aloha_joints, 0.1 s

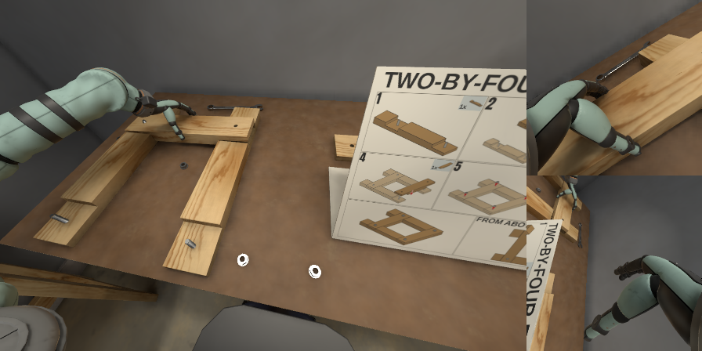R joints 109 81 -36 87 138 -106 16, 543 -265 361, 34 -2 -94, 54 82 18, 81, tips 13 -10 103, 18 89 104, 3 90 105. L joints 62 86 -39 95 109 -62 48, 609 348 42, -2 -35 -94, -100 0 2, 81, tips 13 2 105, 18 -95 100, 4 -95 102. Torso joints 137. Base. Camera 220 17 374, 58 15 -80, 19 -98 -5
[1.075, 1.502, -0.684, 1.650, 1.901, -1.084, 0.837, 1.00, 0.013, 0.002, 0.105, 0.018, -0.095, 0.100, 0.004, -0.095, 0.102, 1.897, 1.406, -0.625, 1.515, 2.414, -1.852, 0.273, 1.00, 0.013, -0.010, 0.103, 0.018, 0.089, 0.104, 0.003, 0.090, 0.105, 0.137, 0.000, 0.000, 0.000]

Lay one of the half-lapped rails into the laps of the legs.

[1.066, 1.516, -0.681, 1.667, 1.898, -1.075, 0.845, 0.86, 0.015, -0.033, 0.104, 0.017, -0.076, 0.104, 0.004, -0.082, 0.104, 1.896, 1.408, -0.625, 1.518, 2.415, -1.850, 0.273, 1.00, 0.013, -0.010, 0.103, 0.018, 0.089, 0.104, 0.003, 0.090, 0.105, 0.137, 0.000, 0.000, 0.000]
